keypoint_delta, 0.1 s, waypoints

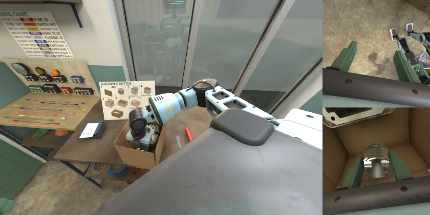R -109 544 273, -4 99 -15, 97 1 -24, 48. L -444 381 35, 2 100 0, 99 -2 10, 70. Base. Head -35 42. Camera 661, 0 66 75, 100 0 0

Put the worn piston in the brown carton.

R501571501501499494492500495 L500499500500501501500501501 B500500500 E502500
